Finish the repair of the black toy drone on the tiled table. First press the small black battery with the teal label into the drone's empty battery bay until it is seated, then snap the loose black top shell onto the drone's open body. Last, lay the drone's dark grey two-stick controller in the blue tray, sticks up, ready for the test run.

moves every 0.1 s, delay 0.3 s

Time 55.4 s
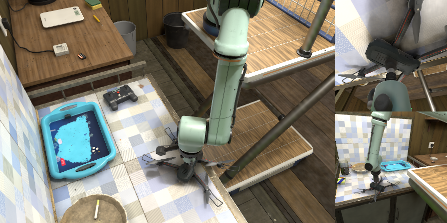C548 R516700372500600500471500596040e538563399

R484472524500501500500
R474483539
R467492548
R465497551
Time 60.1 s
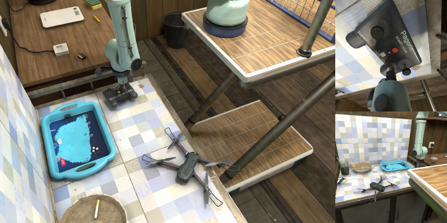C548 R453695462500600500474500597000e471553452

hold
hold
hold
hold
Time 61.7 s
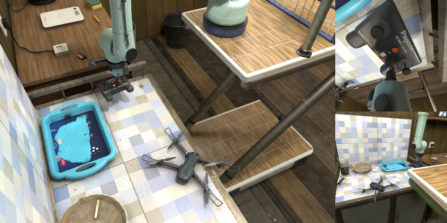C548 R448684456501600500475500597000e474544455

R472499459500504500500
R473498459500504500500
R473499460499504501500
R472499459499504501500
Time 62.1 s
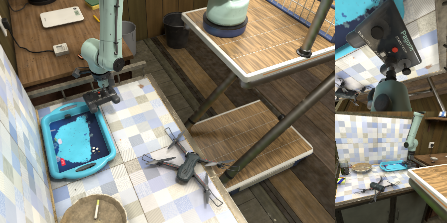C548 R437684440500600500480500598000e474547453

R473500460500503500500
R476508465500503501500
R480518472
R489526484
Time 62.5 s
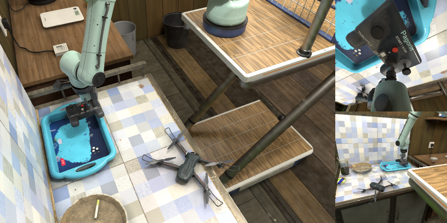C548 R423684420501600500486500599000e471558448

R497528494
R501523500
R501516501
R501511501
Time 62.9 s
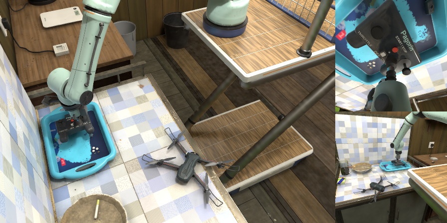C548 R418695412500600500488500599000e469572443

R500507500
hold
R501500501
hold
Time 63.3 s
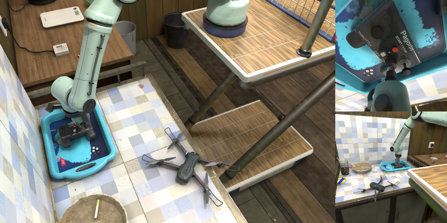C548 R418700412500600500488500599000e468576443

hold
R501500501500500499530
hold
hold
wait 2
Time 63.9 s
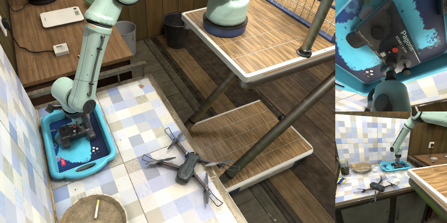C548 R418701412500600500488500599000e468577443

hold
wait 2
R501495500
R501489500
R501480501
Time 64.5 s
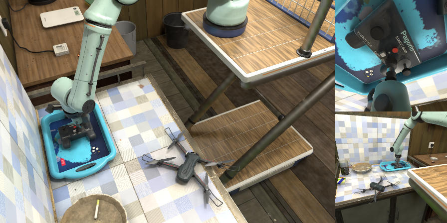C548 R418701412500600500488500599040e468577443

R502471501e503475506
R506464502e505468507
R511461505e509462506
R514463507e511463506
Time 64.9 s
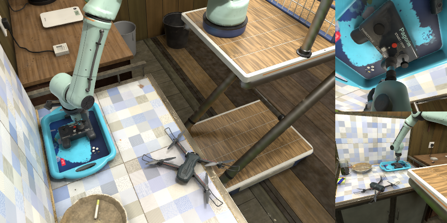C548 R418693412500600500488500599040e469570444

R515470507e510469505
R511481505e507480503
R506491502e503492501
Re500499500
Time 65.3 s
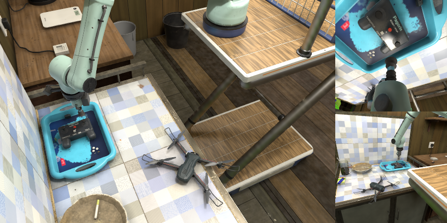C548 R422679414500600500488500599040e472557446

hold
hold
hold
hold
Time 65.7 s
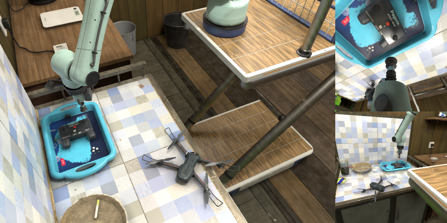C548 R425676415500600500488500599040e474552447

hold
hold
hold
hold
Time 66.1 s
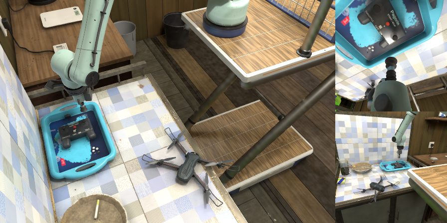C548 R424676415500600500488500599040e474552447

hold
hold
hold
hold
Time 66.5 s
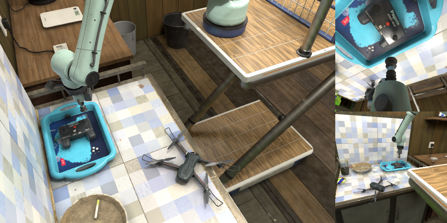C548 R424676415500600500488500599040e474552447

done
